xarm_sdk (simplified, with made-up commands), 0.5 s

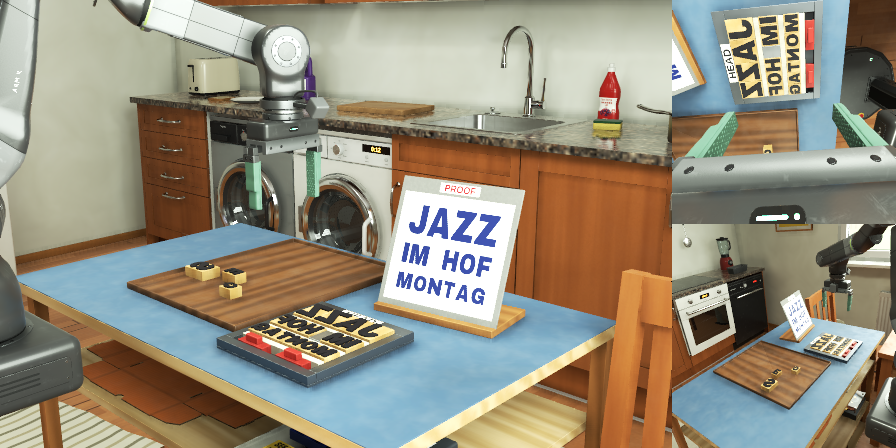R 458 -274 252, 0 0 -100, -100 0 0, 110. Base. Camera -381 -1232 530, 68 69 -25, 71 -71 -1
arm.set_servo_cartesian([457.5, -274.1, 252.5, 179.9, 0.0, -89.8])
arm.set_gripper_position(850)
base.move(0.0, 0.0, 0.0)

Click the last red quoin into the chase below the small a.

finish()
